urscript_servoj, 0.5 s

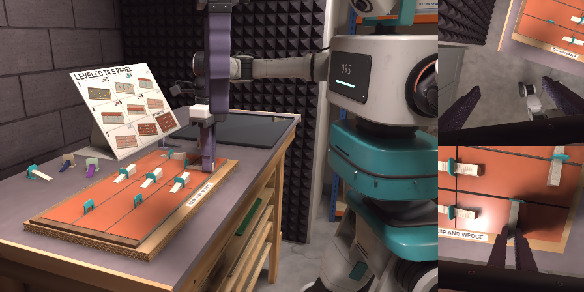R joints 86 27 -81 98 -93 98 96, 454 -91 948, 0 0 -100, -43 -90 0, 14. L joints 140 40 -116 82 125 -104 37, 458 268 1192, 0 0 -100, 0 -100 0, 128. Torso joints 361. Base. Camera 490 768 1277, -7 -95 -31, -100 8 -1
servoj([1.4983, 0.4714, -1.4122, 1.7071, -1.6191, 1.7043, 1.6721]) # right
rq_move(227) # right
servoj([2.4389, 0.7050, -2.0297, 1.4293, 2.1765, -1.8094, 0.6475]) # left
rq_move(0) # left
set_torso([0.361])
set_base([0.000, 0.000, 0.0000])

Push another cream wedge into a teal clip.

servoj([1.4992, 0.4738, -1.4134, 1.6698, -1.6250, 1.7011, 1.6315]) # right
rq_move(255) # right
set_base([0.000, 0.000, -0.0003])
